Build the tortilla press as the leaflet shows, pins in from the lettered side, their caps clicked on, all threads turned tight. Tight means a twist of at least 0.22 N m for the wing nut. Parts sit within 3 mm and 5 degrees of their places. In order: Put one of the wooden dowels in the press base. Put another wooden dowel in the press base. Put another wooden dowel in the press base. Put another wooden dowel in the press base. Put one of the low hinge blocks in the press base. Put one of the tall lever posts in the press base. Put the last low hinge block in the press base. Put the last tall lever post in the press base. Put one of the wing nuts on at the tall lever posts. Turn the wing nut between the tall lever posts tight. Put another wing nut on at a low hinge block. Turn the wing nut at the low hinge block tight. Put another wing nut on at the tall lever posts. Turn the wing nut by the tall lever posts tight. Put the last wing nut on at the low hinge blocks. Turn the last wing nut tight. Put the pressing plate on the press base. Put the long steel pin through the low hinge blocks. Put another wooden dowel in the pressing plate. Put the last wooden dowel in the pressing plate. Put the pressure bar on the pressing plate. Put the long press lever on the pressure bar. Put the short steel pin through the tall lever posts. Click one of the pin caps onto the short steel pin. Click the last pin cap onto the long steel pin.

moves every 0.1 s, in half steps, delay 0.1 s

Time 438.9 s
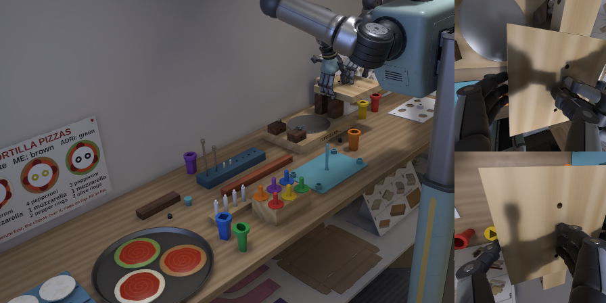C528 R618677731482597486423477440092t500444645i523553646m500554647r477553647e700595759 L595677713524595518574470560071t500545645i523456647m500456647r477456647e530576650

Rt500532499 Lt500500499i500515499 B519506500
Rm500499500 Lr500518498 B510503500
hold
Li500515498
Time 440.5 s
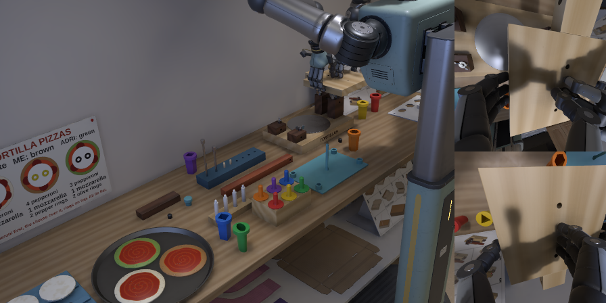C528 R609669735484597484430477432091t500444645i523553646m500553647r477553647e691588762 L588669714521595522567470568069t500545644i523458647m500458647r477458647e524571649

R450482488498464503500e443474502 L500480490504468498500i500513498m500515498
R448488487498466503500e440484503 L498484492505466496500
R448490484498466503500 L498486492505468496500r500516498
R447490481498464503500 L497488493507468497500
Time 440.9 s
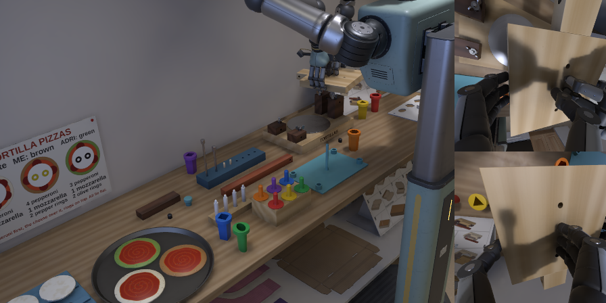C528 R600668736488597481449477417090t500445645i523553646m500553647r477553647e680584762 L585668710515595526549470582069t500545644i523458646m500458647r477458647e522570646

R449492480498464503500 L496488495506466499500
R447496479498466503500t500531497 L493490496506466499500i500513499
R448498477498466503500t500530497 L494492498506466499500m500514498
R448498477498464503500t500530498 L492494502506466499500i500512499r500515498
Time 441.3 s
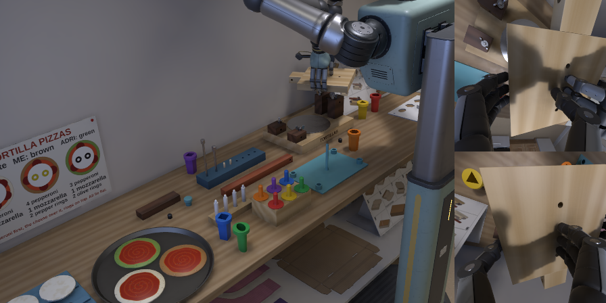C528 R590668735492597478471477407090t500446645i523553646m500553647r477553647e667582762 L582668706508595529528470591069t500545644i523458646m500458646r477458646e522569645

R450500478496464502500t500529498 L492494502506466499500
R451502476497466501500 L491496503506466499500
R452506475497466501500 L489500505507466500500
R453508473497464501500t500528498 L489504505507466500500
